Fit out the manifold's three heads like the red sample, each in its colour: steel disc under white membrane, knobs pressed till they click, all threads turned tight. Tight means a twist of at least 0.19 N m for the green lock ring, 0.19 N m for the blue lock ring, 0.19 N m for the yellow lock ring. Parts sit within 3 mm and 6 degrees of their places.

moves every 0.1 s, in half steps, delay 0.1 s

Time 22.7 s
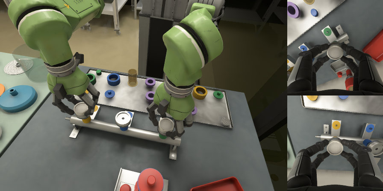C549 R457594319500600500600500491036t519474646i518525646m482524647r482475646e466535396 L521594306500600500571500429035t519525647i518474646m482475647r482525646e548541379

R501468506i500513500m500514500r500487500 L500466502500496500500t499513500i500487500m500487500
R498468510r500492500 L499468504500490500500i500492500
R492472521m500503500 L501476504500468500500t500503500
R483480535 L502484502500442500500
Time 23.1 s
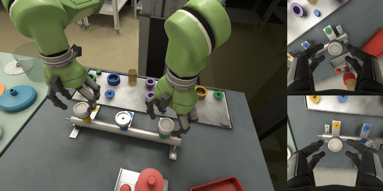C549 R457589320501600500600499491059t518463646i518538646m482537647r482463646e466534397 L521588306500600500574500433060t518538647i518462647m482463647r482537646e548539378

R475486550 L502492502500416500500
R469490561 L503496505500396500500
R468494565 L520502512500388500500
R468498567 L542506523500386500500
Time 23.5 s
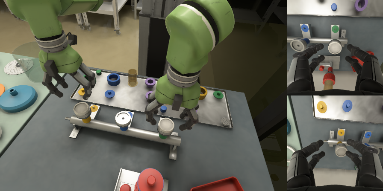C549 R451586330501600499600499491060t518462646i518538646m482538647r482462646e464537405 L521587307500600500600500491060t518538647i518462647m482462647r482538646e548540378

R468502567 L575512540500396500500
R468502567 L604516552500412500500
R470504567 L619520557500440500500
R468506567 L622522560502466500500
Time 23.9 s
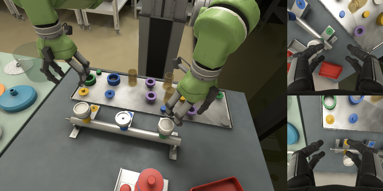C549 R444587344501600499600499491060t518462646i518538646m482538647r482462646e463541416 L538590315500600499582501557060t518538647i518462647m482462647r482538646e555549386

R466508565 L622522560
R466510565 L622524560502498498500
R466510565 L624526560
R466510565 L624526560
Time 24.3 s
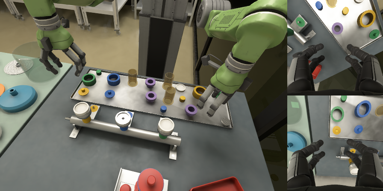C549 R437588357501600500600499491060t518462646i518538646m482538647r482462646e462544427 L563595327499600499576501565060t518538647i518462647m482462647r482538646e566555400

R468508567 L624524560
R468510565 L619524557
R469508561 L602522550
R472508556 L580518539
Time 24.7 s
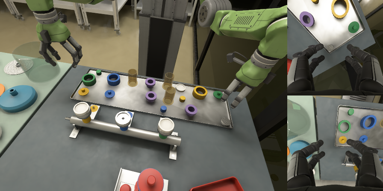C549 R430590370501600500600499491060t518462646i518538646m482538647r482462646e463546437 L588600339499600500576501565060t518538647i518462647m482462647r482538646e572559411

R479506541e507498526 L550514525
R487506526e505496515 L522510513
R493502513 L507506504500500498500
hold
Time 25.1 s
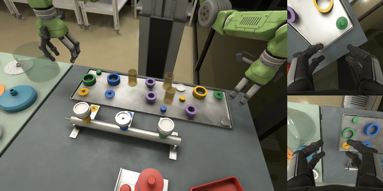C549 R426592378501600500600499491060t518462646i518538646m482538647r482462646e464546442 L597603344500600500577500564060t518538647i518462647m482462647r482538646e574560415

hold
hold
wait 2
R502500502
hold
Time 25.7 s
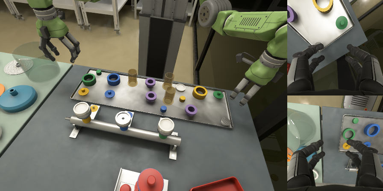C549 R426592378500600500600500491060t518462646i518538646m482538647r482462646e464546443 L597603344500600500576500565060t518538647i518462647m482462647r482538646e574560415

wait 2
Lt500506500i500494500m500494500r500506500
Lt500511500i500489500m500489500r500511500
Lt500516500i500484500m500484500r500516500
Lt500517500i500482500m500482500r500518500
Lt500518500i500481500m500481500r500519500
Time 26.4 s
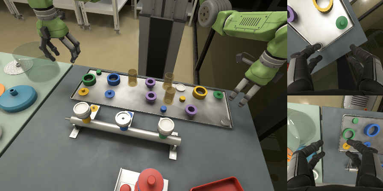C549 R426592378500600500600500491060t518462646i518538646m482538647r482462646e464546443 L597603344500600500576500565080t518548647i518453647m482453647r482547647e574560415

Lt500515500i500481500m500481500r500519500
Lt500511501i500485500m500485500r500515500
Lt500509500
hold
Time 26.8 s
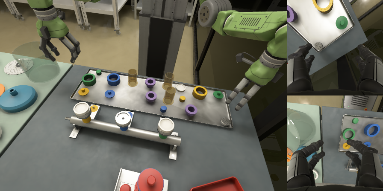C549 R426592378500600500600500491060t518462646i518538646m482538647r482462646e464546443 L597603344500600500576500565123t518568647i518429647m482430647r482571647e574560415

L500506502t500503499m500499500
L500532502
L499558504
L500572502
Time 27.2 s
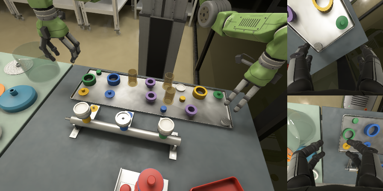C549 R426592378500600500600500491060t518462646i518538646m482538647r482462646e464546443 L597606344500600500576500565126t518574647i518426647m482426647r482574647e574561415

L500570502
L500550502
L499530504
L500520502
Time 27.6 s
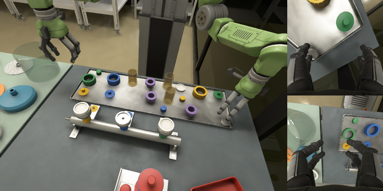C549 R426592378500600500600500491060t518462646i518538646m482538647r482462646e464546443 L597620344500600500576500565126t518574647i518426647m482426647r482574647e573565417

L500516502
L500510502
L499506504
L497506505m500502500
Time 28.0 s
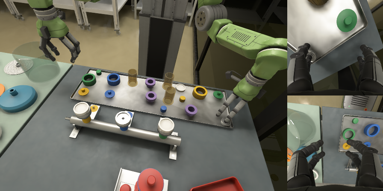C549 R426592378500600500600500491060t518462646i518538646m482538647r482462646e464546443 L597622344500600499576501565126t518574647i518426647m482425646r482574647e573566417

L494504509
L491504513
L489504516m500503501
L486502518m500504502
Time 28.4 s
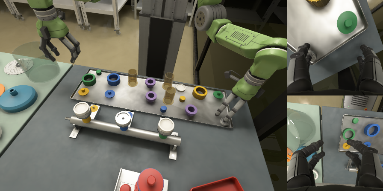C549 R426592378500600500600500491060t518462646i518538646m482538647r482462646e464546443 L596623344500600499576501565126t518574646i518426647m482424645r482574647e573566418

L486502518m500505502
L489502514m500505503
L492502511m500506503
hold
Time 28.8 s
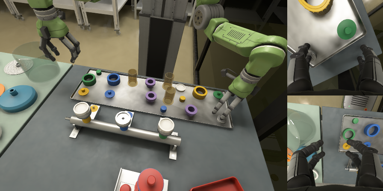C549 R426592378500600500600500491060t518462646i518538646m482538647r482462646e464546443 L593622347500600499576501565126t518574646i518426647m482424646r482574647e571566422

L497500505
L499490506m500506502
L499478504
L500466502
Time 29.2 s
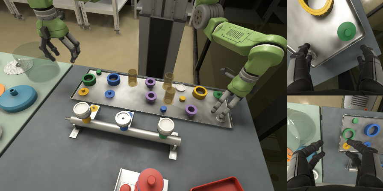C549 R426592378500600500600500491060t518462646i518538646m482538647r482462646e464546443 L593621348500600499576500565126t518574646i518426647m482428647r482574647e571566422

L502462502m500498499
L502476502m500496499
hold
hold
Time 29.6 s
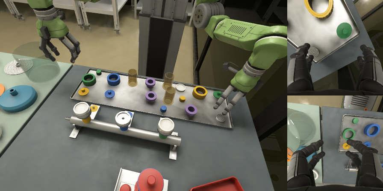C549 R426592378500600500600500491060t518462646i518538646m482538647r482462646e464546443 L593616348500600500576500565126t518574647i518426647m482427647r482574647e571565421

hold
L500498502
L500496502t500496500i500504500m500504500r500496500
L500492502t500490500i500509500m500510500r500491500
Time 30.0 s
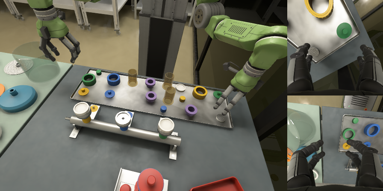C549 R426592378500600500600500491060t518462646i518538646m482538647r482462646e464546443 L593616348500600500576500565126t518574647i518426647m482426647r482574647e572565421

L500486502t500488500i500511500m500511500r500489500
L500478502t500490500i500510499m500510499r500489499
L502474502t500493500i500510499m500510499r500489499
L502472502t500494500i500510500m500510500r500489500
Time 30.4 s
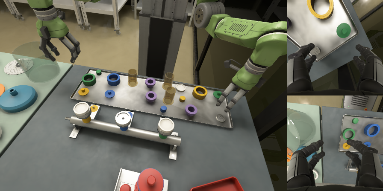C549 R426592378500600500600500491060t518462646i518538646m482538647r482462646e464546443 L593612348500600500576500565103t518560647i518441647m482441647r482559647e572564420

L500472502t500495500i500511500m500512500r500488500
L500472502t500494500i500512500m500512500r500487500
L500472502t500494500i500511500m500511500r500488500
L500474502t500492500i500511500m500512500r500488500
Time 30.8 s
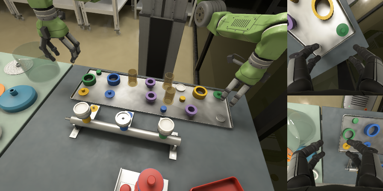C549 R426592378500600500600500491060t518462646i518538646m482538647r482462646e464546443 L593607348500600500576500565085t518553647i518452647m482453647r482546646e572562420

L500476500t500492500i500512500m500512500r500488500
L500478500500504500500t500491500i500512500m500512500r500488500
L496482497500510500500t500491500i500512500m500512500r500488500
L493488493500518500500t500491500i500510500m500505500r500495500
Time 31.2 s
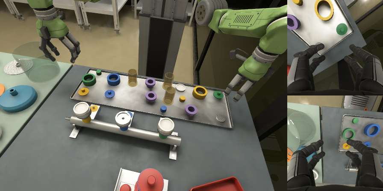C549 R426592378500600500600500491060t518462646i518538646m482538647r482462646e464546443 L592601347500600500578500562059t518542647i518467647m482468647r482531647e572560419

L490492488500526500500t500489500i500505500m500505500r500495500
L489492483500530500500t500488500i500504500m500504500
L487496483500532500500t500498499i500504499m500504499r500496499
L487498485500532500500t500496499i500510498m500511498r500491498
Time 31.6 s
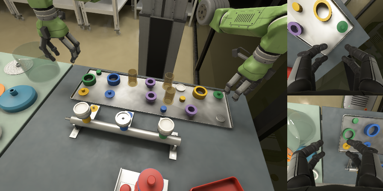C549 R426592378500600500600500491060t518462646i518538646m482538647r482462646e464546443 L591600344500600500588500548042t518530647i518473647m482472647r482527647e572559417

L487498485500532500500t500496500i500501500m500501500r500499500
L489500483498530500500t500494499i500504499m500504499r500497499
L489502483500530502500t500500501i500496501m500496501r500504501
L489504485500532502500t500499501
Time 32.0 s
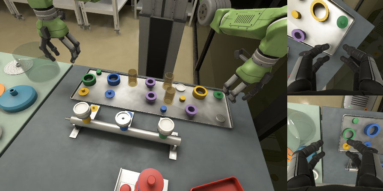C549 R426592378500600500600500491060t518462646i518538646m482538647r482462646e464546443 L588601340501600500596500526033t518526646i518478646m482477646r482523646e572558414

L487502485500532500500t500500501
L487504485498532500500
L487504483498532500500i500499500
L487504485500532500500
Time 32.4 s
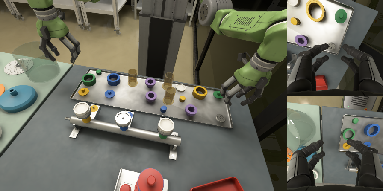C549 R426592378500600500600500491060t518462646i518538646m482538647r482462646e464546443 L585602337500600500600500503036t518526647i518475647m482474647r482526646e572557411

L489502485500530500500
L489504485500528500500
L491502486498526500500
L494502491498518500500
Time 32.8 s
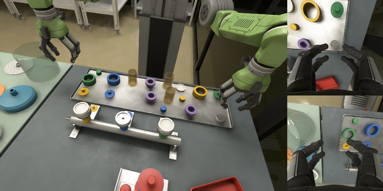C549 R426592378500600500600500491060t518462646i518538646m482538647r482462646e464546443 L583603333500600500598500482036t518526647i518474647m482474647r482526646e572556408

L496500497500510502500
L498500502
L500498502500502500500
hold
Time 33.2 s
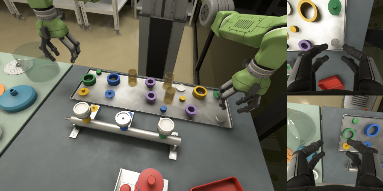C549 R426592378500600500600500491060t518462646i518538646m482538647r482462646e464546443 L582603332500600500597500475036t518526647i518474647m482474647r482526646e572556407

hold
L500532502t500495499i500504500m500504500r500497500e499506506
L499564504t500494499i500505500m500505500r500496500e498516510
L499586504t500494500i500505500m500505500r500496500
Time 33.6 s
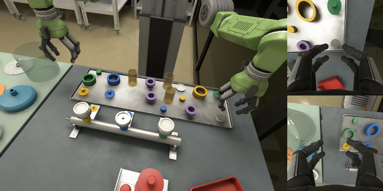C549 R426592378500600500600500491060t518462646i518538646m482538647r482462646e464546443 L582607332500600500597500474033t518524647i518476647m482476647r482525646e572556407

L500586502t500496500i500505500m500505500r500496500
L500564502t500496500i500505500m500505500r500496500
L501538504t500495500i500505500m500505500r500496500
L501516504t500495500i500505500m500505500r500496500
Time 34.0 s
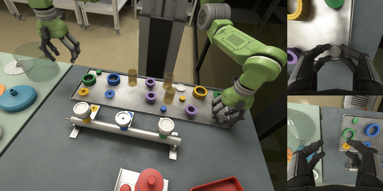C549 R426592378500600500600500491060t518462646i518538646m482538647r482462646e464547443 L582623332500600500597500474019t518517646i518482647m482482647r482519646e572561409

Lt500495500i500505500m500505500r500496500
Lt500501500i500505500m500499500r500496500
L500502502t500498499i500503499m500503499r500498499
Lt500493497i500508496m500509496r500492497
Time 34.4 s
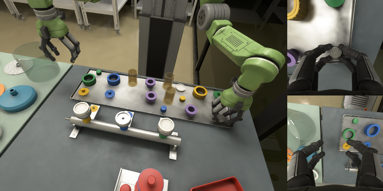C549 R426592378501600500600499491060t518462646i518538646m482538647r482462646e464547443 L582623332500600500597500474015t518516647i518485647m482484647r482517647e572562409

Lt500488496i500513494m500516494r500486495
L502500502t500488495i500515493m500517493r500484493
L502498502
L500496502i500512495r500485494
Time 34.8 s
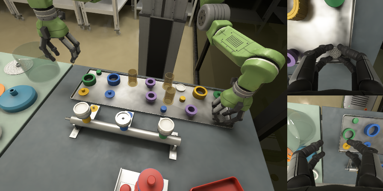C549 R426592378500600500600500491060t518462646i518538646m482538647r482462646e464547443 L582623332500600500597500474007t519511645i518488645m482487646r482515645e572562409

L499496504i500513495
L499498504
L502496502
L502484500
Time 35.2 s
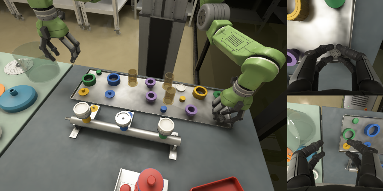C549 R426592378500600500600500491060t518462646i518538646m482538647r482462646e464547443 L582623332500600500597500474004t519509644i518489645m482488645r482515646e571562409

L498468500
L486454499
L468444496
L437438489
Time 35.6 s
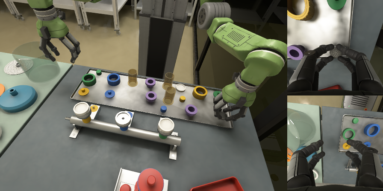C549 R427592378500600500600500491060t518462646i518538646m482538647r482462646e464547443 L580616332500600500597500474004t519509644i518490645m482488645r482515646e571560409

L409436483
L390436479
L382436478
L378438477
